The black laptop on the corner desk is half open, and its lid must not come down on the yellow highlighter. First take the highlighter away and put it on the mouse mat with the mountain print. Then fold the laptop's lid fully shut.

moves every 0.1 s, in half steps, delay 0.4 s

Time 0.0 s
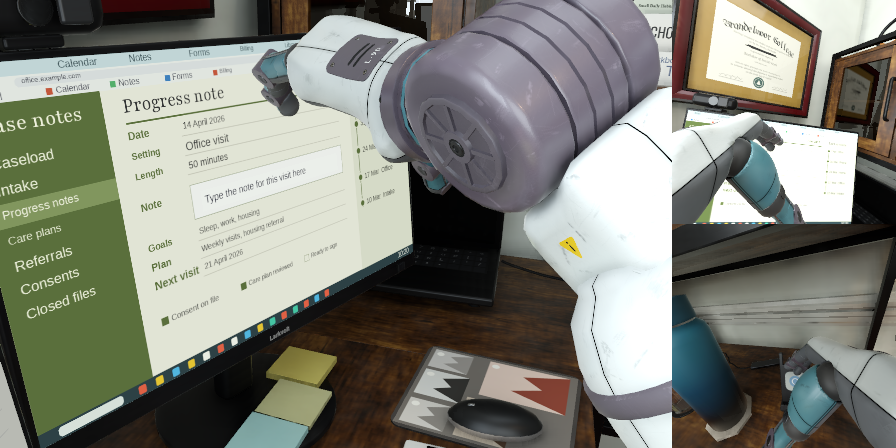C521 R682595424439577517528500596119t521486652i530630654m506630655e806566329 L506532378508559580581543460119t521513652i530370654m506370654e600582277

hold
L508502511496500498500t500497501i500503501m500504500
L520506527490498493500t500493501i500507501m500507500
L538512551482496489500t500490501i500510501m500510500
L554520572475496483500t500489500i500511500m500511500
L562526581473494483500t500490500i500510500m500511500e472498536
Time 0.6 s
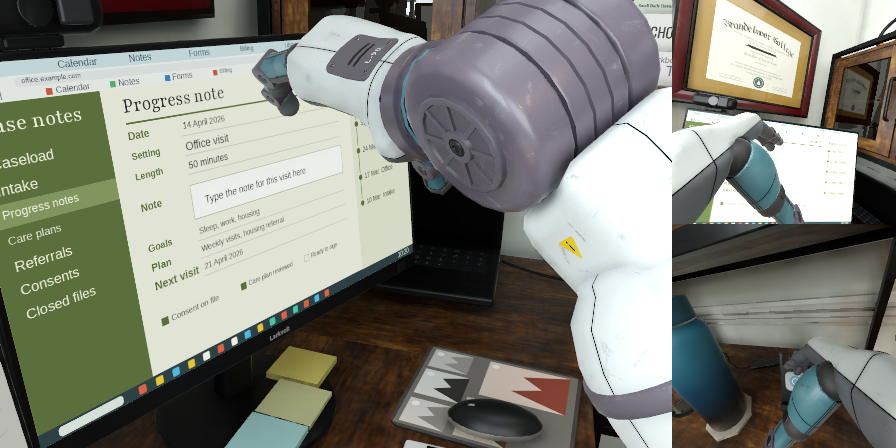C521 R682595424439577517528500596119t521486652i530630654m506630655e806566330 L506533378508559580581543460119t521513652i530370654m506370654e600582277

L563532582474494485500t500489500i500510500m500511500e475502546
L562538581476494485500t500489500i500510500m500511500
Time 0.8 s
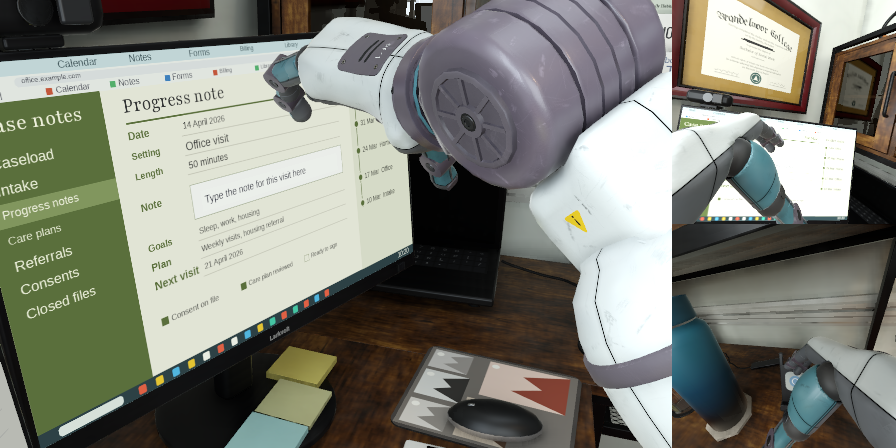C521 R682595424439577518528500596119t521486652i530630654m506630655e806566329 L509534382510563577583538458113t522509653i530376655m506375654e599581277

L561544579478494487500t500489500i500511500m500511500
L560544578480494490500t500489500i500511500m500511500
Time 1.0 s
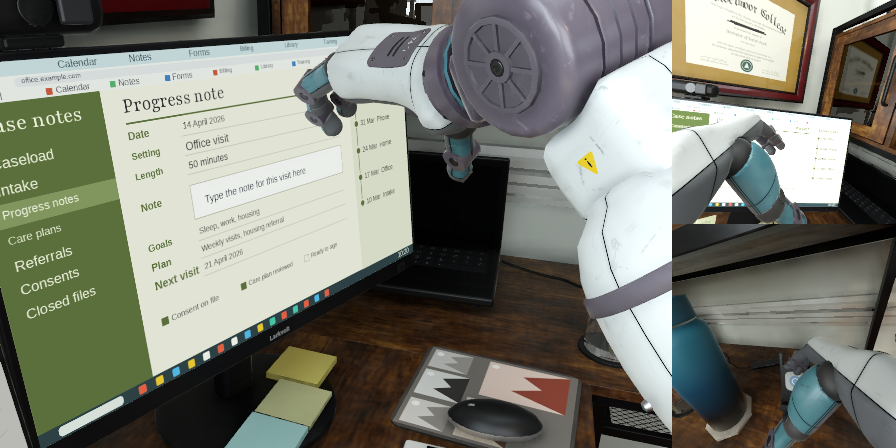C521 R682595424439577518528500596119t521486652i530630654m506630655e806566329 L515536390513569571585529457099t522502653i530383655m506382654e597581279

L560550575481494491500t500495500i500502500m500501500
L559556573484494492500t501484499i500509499m500505499
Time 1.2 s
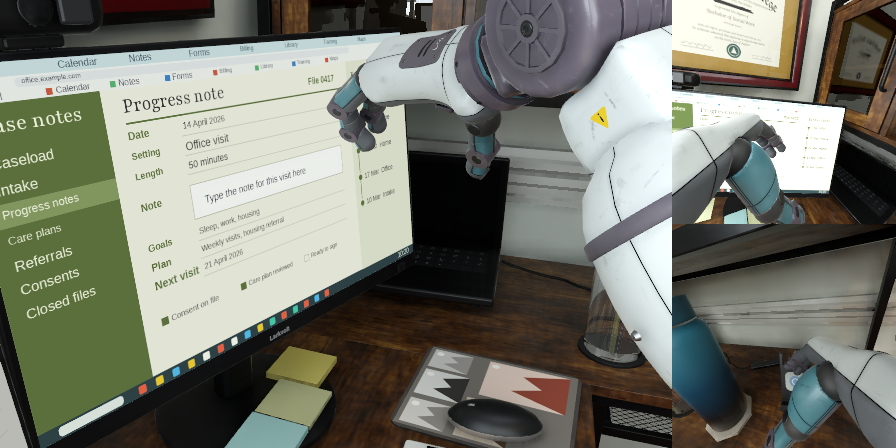C521 R682595424439577517528500596119t521486652i530630654m506630655e806566329 L522541399515575565588520456086t522495653i530389655m506389654e594581284

L556558573487494492500t500501500i500502500m500502500
L552560574488494494500t499500500m500501500
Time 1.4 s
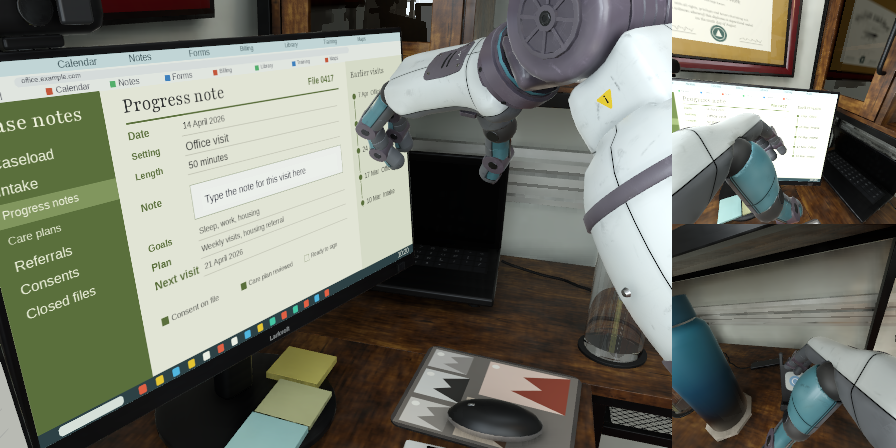C521 R682595424439577518528500596119t521486652i530630654m506630655e806566329 L529546407518579559590512457072t522489653i530396655m506396654e592582290

L549564573489494496500t499505500m500501500
L546568573490492497500i500499500m500501500
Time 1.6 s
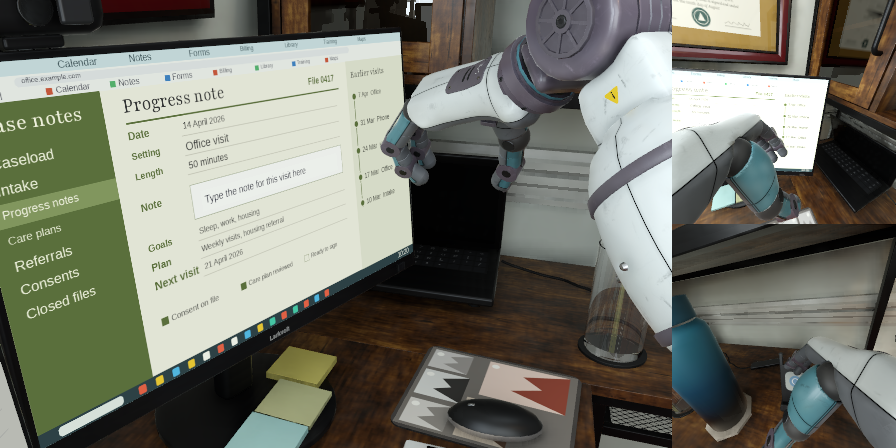C521 R682595424439577518528500596119t521486652i530630654m506630655e806566329 L537553417519583553591505460063t522483653i530400655m506398654e594584298

L544572569493492498500
L540574567496494498500
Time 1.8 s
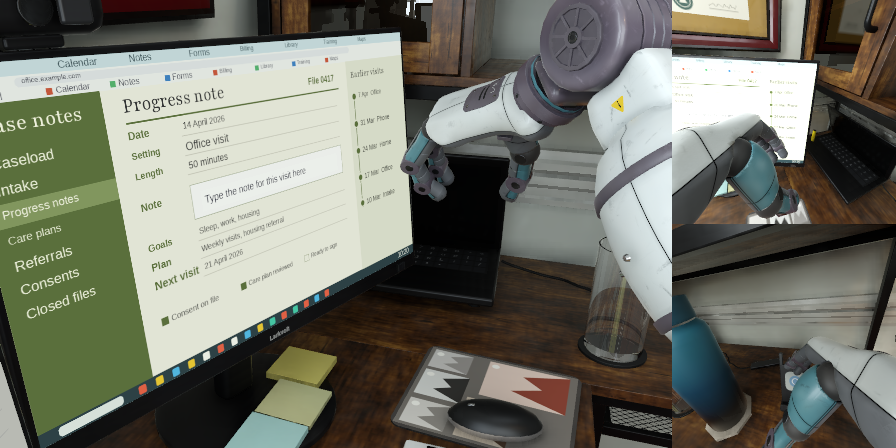C521 R682595424439577518528500596119t521486652i530630654m506630655e806566329 L541558423520584551592502461058t522480653i530403655m506401654e595585302

L536578568497494500500
L530580567498492501500e518504521
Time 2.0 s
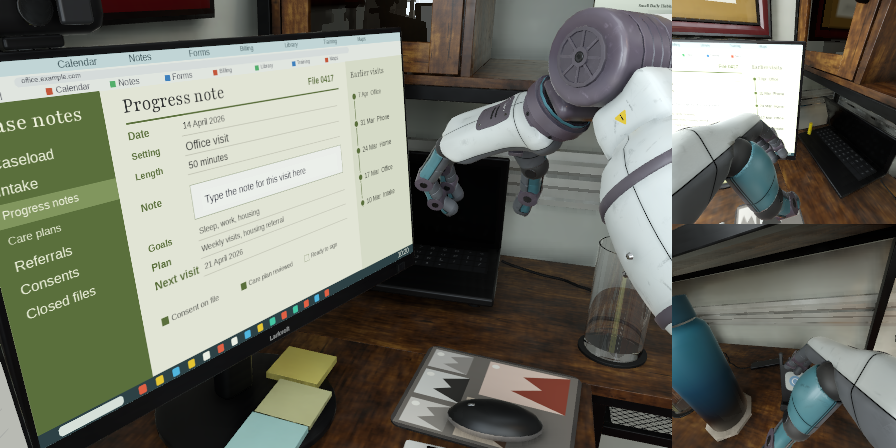C521 R682595424439577518528500596119t521486652i530630654m506630655e806566329 L547565431520586548593499463061t521483653i530402655m506400654e598586307

L524580569500492503500e501500514
L511578572501490502500e499498526
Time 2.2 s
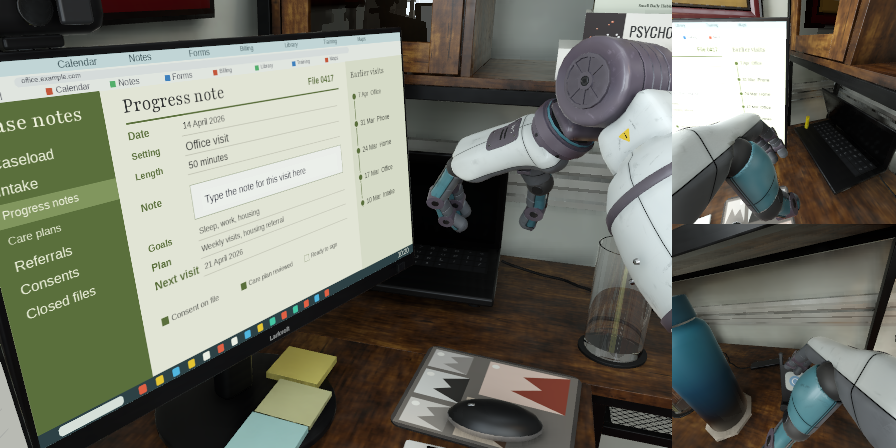C521 R682595424439577517528500596119t521486652i530630654m506630655e806566329 L551573438520587546594497466061t521483653i530402655m506401654e603588313

L501574579503488500500e486492535
L483564585504486502500e484490549
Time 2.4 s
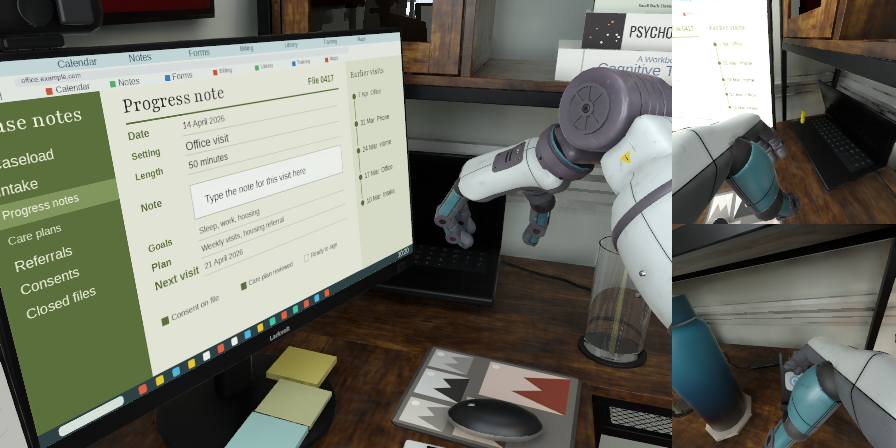C521 R682595424439577517528500596119t521486652i530630654m506630655e806566329 L555582445519587545595496468061t521483653i530401655m506401654e608589317

L464552586504486505500e470482557
L449540582505484504500e462478563
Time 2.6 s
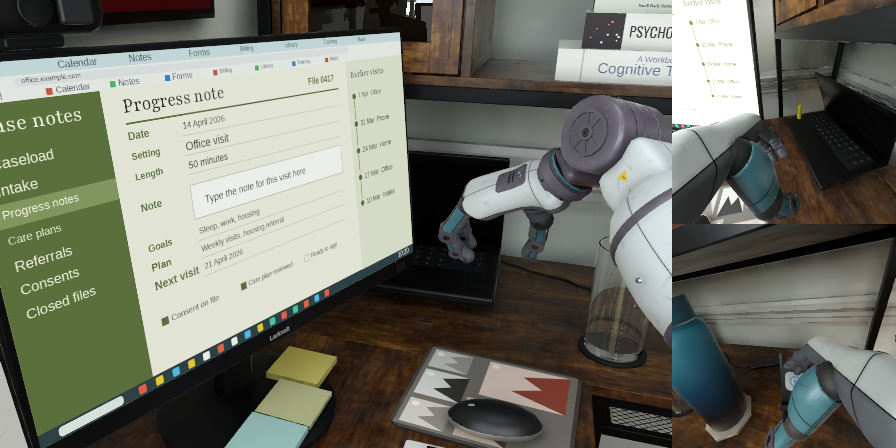C521 R682595424439577517528500596119t521486652i530630654m506630655e806566329 L557591453516588545596497471061t521483653i530401655m506401654e608589318

L431522578505482504500e469474573
L422516573505482504500e474474576
